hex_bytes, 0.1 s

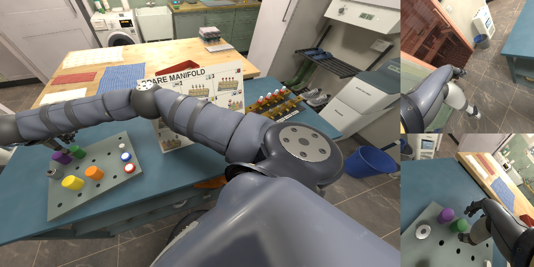R -497 432 270, 1 100 0, -55 0 84, 50, tips 15 14 125, 24 79 126, 7 80 126, -10 40 66, -21 39 59. L -568 286 -298, 0 100 0, 96 0 -27, 96, tips 15 12 123, 21 -106 124, 4 -106 125, -13 -107 122, -28 -104 102. Base. Head -45 52. Camera 525, 0 79 61, 100 0 0

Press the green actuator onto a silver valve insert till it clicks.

80180181F8008008007AA800800800800800800800800800800800800800800800800800800800800800000800800800800800800800800800800800800800800800800800800800800
